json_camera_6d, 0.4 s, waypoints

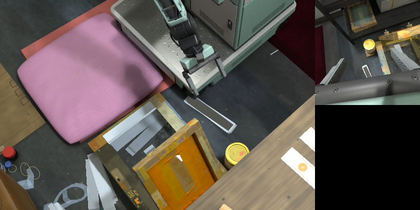R 178 -78 1809, 43 79 43, -82 54 -18, 108. Camera 2142, -7 -41 -91
{"arm": {"position": [0.178, -0.078, 1.809], "rotation": [0.375, 0.271, -0.886, -0.820, 0.543, -0.181], "gripper": 0.108}}

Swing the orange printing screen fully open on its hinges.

{"done": true}
